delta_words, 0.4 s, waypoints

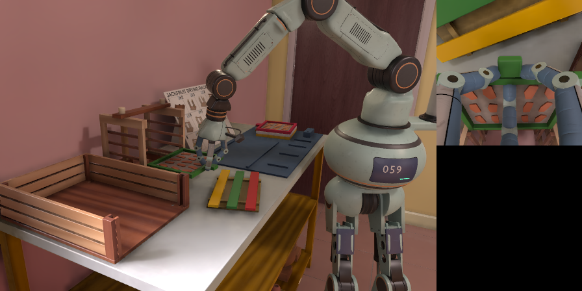R -26 364 985, -14 99 8, -86 -8 -51, 21, tips 0 -20 145, 19 11 145, -10 7 145. Base. Camera 1253, 0 30 96, 100 -2 0

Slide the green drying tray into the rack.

R left 104 down 2 away 58 tipaway 0 close 15t500527483i469477475m527483479 B500500500
